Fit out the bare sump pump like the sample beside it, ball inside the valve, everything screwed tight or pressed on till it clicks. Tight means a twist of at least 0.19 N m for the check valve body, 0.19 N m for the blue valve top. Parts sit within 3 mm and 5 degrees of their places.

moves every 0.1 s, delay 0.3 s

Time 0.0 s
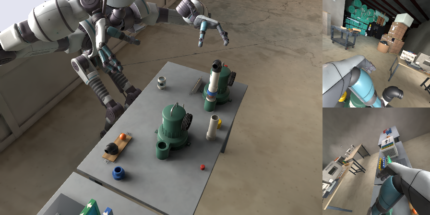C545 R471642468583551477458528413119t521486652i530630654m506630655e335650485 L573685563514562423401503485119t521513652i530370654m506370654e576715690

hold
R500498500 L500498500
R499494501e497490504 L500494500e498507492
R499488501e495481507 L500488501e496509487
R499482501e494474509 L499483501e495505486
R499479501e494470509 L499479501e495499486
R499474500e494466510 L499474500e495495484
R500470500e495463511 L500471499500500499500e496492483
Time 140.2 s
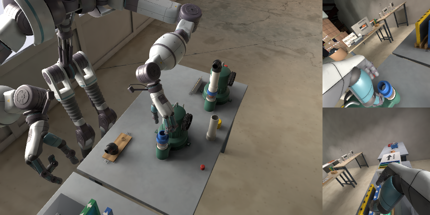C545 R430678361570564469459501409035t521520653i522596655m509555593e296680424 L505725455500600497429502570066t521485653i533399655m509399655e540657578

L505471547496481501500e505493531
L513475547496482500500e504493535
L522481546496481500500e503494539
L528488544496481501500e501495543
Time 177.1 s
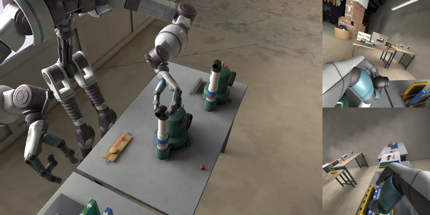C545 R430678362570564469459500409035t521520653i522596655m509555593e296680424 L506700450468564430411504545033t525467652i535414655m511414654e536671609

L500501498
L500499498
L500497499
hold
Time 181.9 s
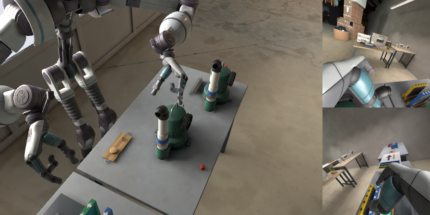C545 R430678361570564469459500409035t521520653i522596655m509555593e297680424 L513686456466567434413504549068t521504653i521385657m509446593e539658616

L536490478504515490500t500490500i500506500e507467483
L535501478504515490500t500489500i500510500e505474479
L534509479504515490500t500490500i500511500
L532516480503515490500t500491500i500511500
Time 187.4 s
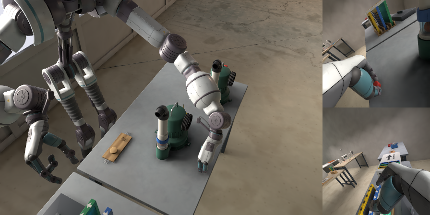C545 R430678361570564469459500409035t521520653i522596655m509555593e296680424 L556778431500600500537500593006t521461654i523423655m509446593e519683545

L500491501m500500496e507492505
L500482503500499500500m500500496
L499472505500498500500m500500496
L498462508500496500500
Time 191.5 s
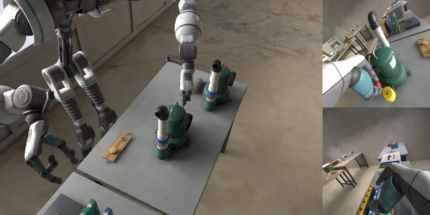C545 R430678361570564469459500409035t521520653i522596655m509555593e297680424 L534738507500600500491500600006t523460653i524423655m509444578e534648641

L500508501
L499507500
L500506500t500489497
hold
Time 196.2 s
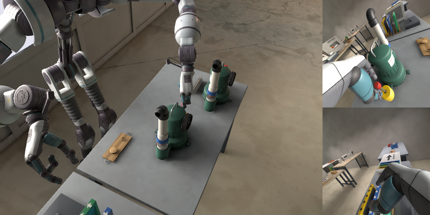C545 R430678361570564469459500409035t521520653i522596655m509555593e296680424 L534740507500600499490501600024t521472653i522410654m509446591e534648642

L500446500e499479507
L500446500e499479506
L499449500e499481505
L500456501
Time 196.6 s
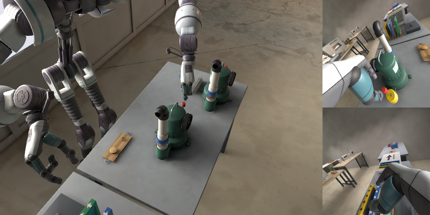C545 R430678361570564469459500409035t521520653i522596655m509555593e296680424 L534721507500600499490501600026t521474653i522410654m509445592e533641646

L500467500
L500478500
L500490500
hold
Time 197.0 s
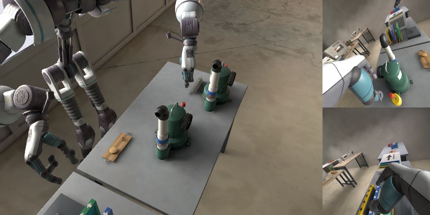C545 R430678361570564469459500409035t521520653i522596655m509555593e296680424 L534701507500600499490501600026t521474653i522410654m509445592e533635648

L500501500
hold
hold
hold
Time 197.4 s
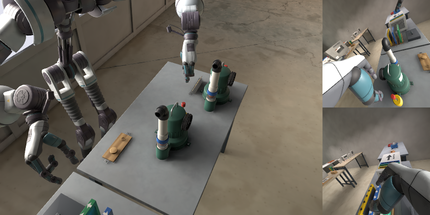C545 R430678361570564469459500409035t521520653i522596655m509555593e296680424 L534698507500600499490501600026t521474653i522410654m509445592e533634648

hold
hold
hold
hold
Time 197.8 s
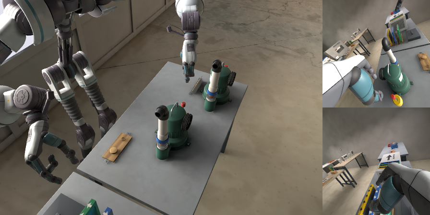C545 R430678361570564469459500409035t521520653i522596655m509555593e296680424 L534698507500600499490501600026t521474653i522410654m509445592e533634648

hold
hold
hold
hold
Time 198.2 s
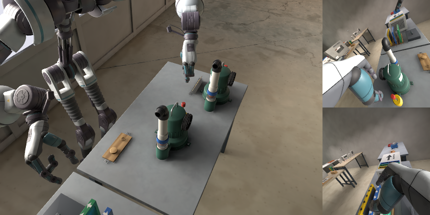C545 R430678361570564469459500409035t521520653i522596655m509555593e296680424 L534698507500600499490501600026t521474653i522410654m509445592e533634648

done
